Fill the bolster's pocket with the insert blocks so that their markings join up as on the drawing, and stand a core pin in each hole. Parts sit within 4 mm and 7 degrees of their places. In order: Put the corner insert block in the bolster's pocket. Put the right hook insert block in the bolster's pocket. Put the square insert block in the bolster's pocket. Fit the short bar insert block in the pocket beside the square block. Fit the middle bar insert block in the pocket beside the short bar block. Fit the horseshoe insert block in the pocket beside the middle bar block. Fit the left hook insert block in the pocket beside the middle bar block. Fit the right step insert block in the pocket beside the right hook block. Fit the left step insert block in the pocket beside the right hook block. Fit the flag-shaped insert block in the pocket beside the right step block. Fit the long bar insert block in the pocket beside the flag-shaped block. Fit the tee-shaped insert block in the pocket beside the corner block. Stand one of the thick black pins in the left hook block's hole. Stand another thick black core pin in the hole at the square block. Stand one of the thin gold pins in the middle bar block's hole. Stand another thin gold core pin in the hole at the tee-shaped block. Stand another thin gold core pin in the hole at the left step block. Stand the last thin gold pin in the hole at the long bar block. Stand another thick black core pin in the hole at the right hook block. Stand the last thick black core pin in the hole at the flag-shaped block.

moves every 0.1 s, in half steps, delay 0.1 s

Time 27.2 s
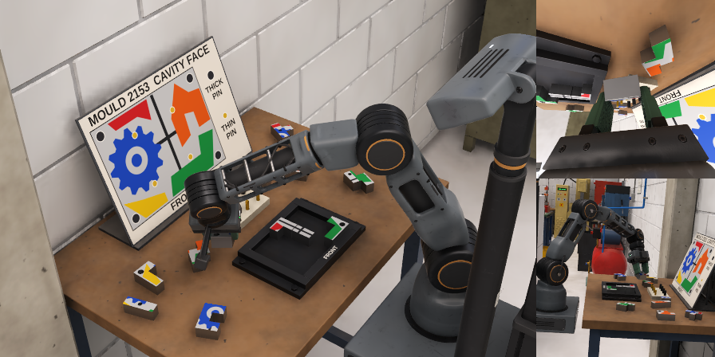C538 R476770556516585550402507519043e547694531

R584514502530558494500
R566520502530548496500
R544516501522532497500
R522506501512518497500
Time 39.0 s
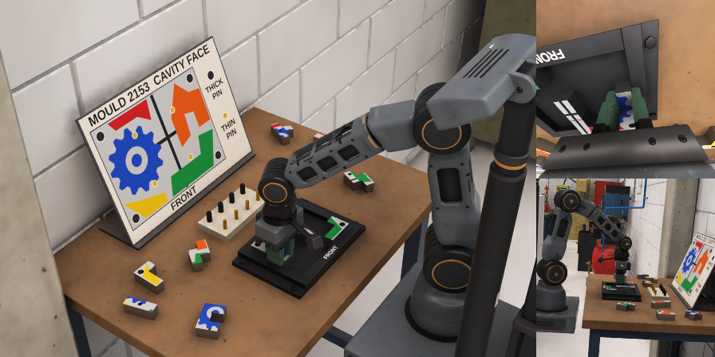C538 R501782548501600499440500420021e571686533

R500502500500500500506
R500500500
hold
hold
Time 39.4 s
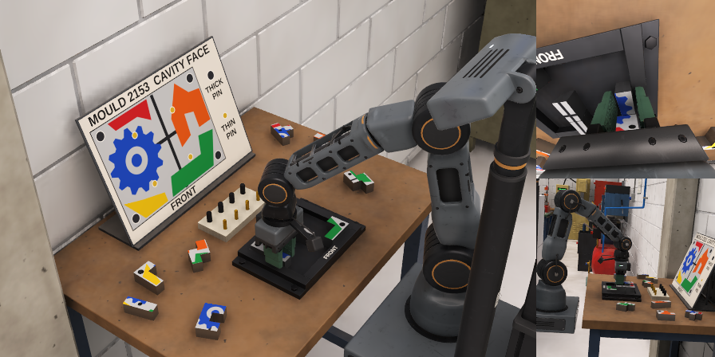C538 R501782548501600499440500420031e570686533

hold
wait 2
R500490500
R500482500
R496472498500506500500
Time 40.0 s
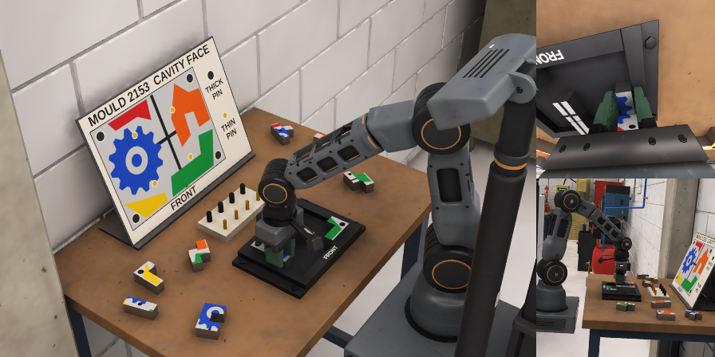C538 R501782548501600499440500420027e571686533

R488468495500518500509
R471476486500542500500
R453490479500566500500
R432500470500584498500
